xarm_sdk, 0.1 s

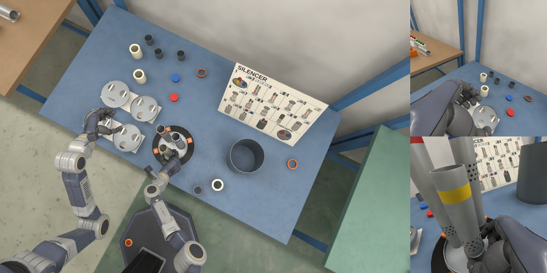R 544 132 48, 46 54 -71, 76 -65 1, 22, tips 15 20 124, 15 70 125, 6 45 62, -10 43 56, -22 42 51. L 549 319 336, 52 -37 -77, -58 -82 0, 49, tips 15 -15 124, 21 -79 125, 4 -79 126, -13 -79 121, -27 -81 109. Base. Camera 494 -79 1260, 16 7 -98, 45 -89 1
right.set_servo_cartesian([544.3, 132.1, 47.6, 179.5, -44.9, 50.0])
right.set_gripper_position(198)
right.move_thumb(14.7, 20.3, 124.1)
right.move_index(15.2, 70.3, 125.4)
right.move_middle(6.2, 45.0, 62.4)
right.move_ring(-10.0, 42.6, 55.9)
right.move_little(-21.8, 41.6, 50.7)
left.set_servo_cartesian([549.2, 318.8, 335.6, 179.9, -39.9, -35.1])
left.set_gripper_position(437)
left.move_thumb(14.9, -14.5, 123.9)
left.move_index(20.9, -78.8, 125.4)
left.move_middle(3.7, -78.9, 125.6)
left.move_ring(-13.0, -79.0, 121.4)
left.move_little(-27.3, -81.3, 109.4)
base.move(0.0, 0.0, 0.0)

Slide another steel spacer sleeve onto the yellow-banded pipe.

right.set_servo_cartesian([544.3, 132.5, 47.7, 179.5, -44.9, 50.0])
right.set_gripper_position(220)
right.move_thumb(14.6, 18.3, 124.1)
right.move_index(15.2, 73.2, 125.5)
right.move_middle(6.2, 44.2, 63.0)
right.move_ring(-10.5, 42.1, 56.5)
right.move_little(-21.4, 41.6, 50.6)
left.set_servo_cartesian([549.2, 318.8, 335.5, 179.9, -39.8, -35.1])
left.set_gripper_position(438)
left.move_thumb(14.9, -14.4, 123.9)
left.move_ring(-12.9, -78.6, 121.4)
left.move_little(-27.2, -81.3, 109.4)
base.move(0.1, -0.1, 0.0)
